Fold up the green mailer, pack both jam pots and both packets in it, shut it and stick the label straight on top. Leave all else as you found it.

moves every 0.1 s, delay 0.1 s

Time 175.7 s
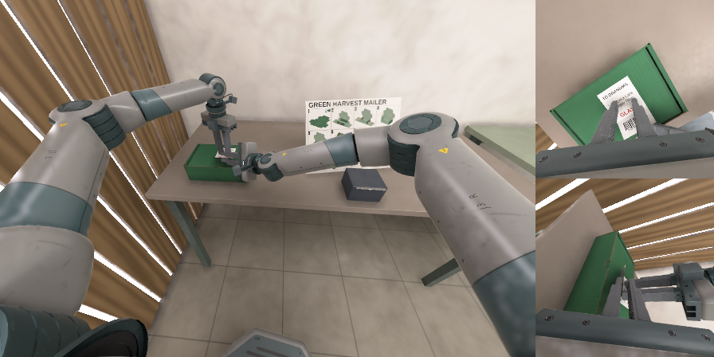C543 R453605396429532563503412547013e573545325 L450611411500600501588501452030e396546345 E513542

R533489470499500499500e533479491 L500494497
R532481471498500497524 L500484494
R529473474495499494500 L500474486
R525467477492500491515 L500471478
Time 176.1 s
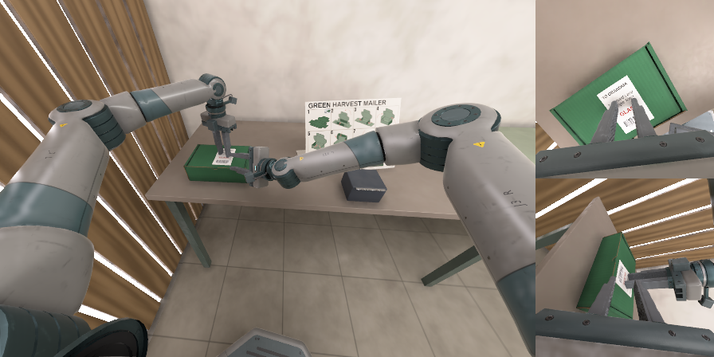C543 R464601386430534563501413548045e583534321 L450609410500600500588500452030e394544343 E513542

R521464480491500490500 L499483472
R517465483491500490500 L499498472
R512475490493500493500 L499513480
R506487495496500496500 L500520490
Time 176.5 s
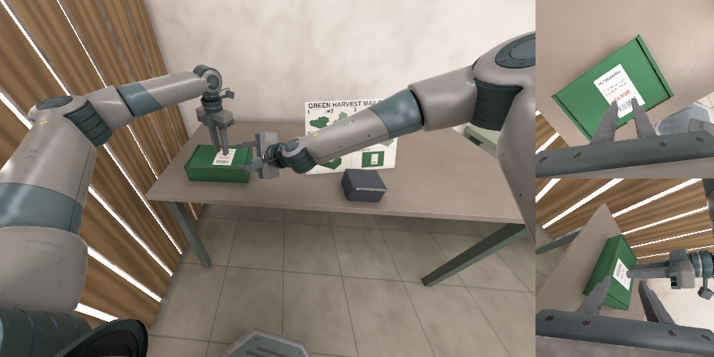C543 R471589380434547559492418557060e581508313 L449604401500600501588501452030e389544341 E513542

L501521497
L502519500
L501512499
hold
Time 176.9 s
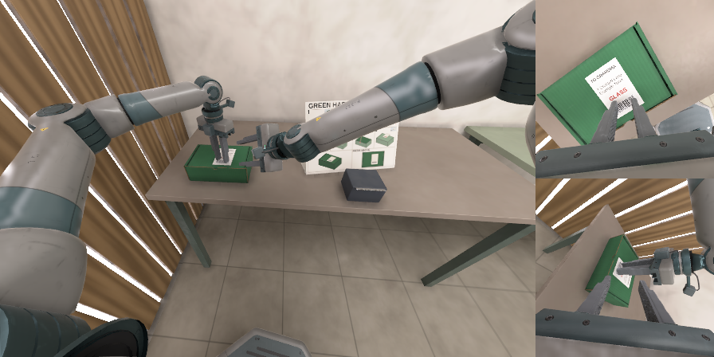C543 R472588380436550558490420559060e580505312 L449612400500600500588500452030e388547341 E513542

hold
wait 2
R501499499
R501497499 L500500498
R501489499 L500486499
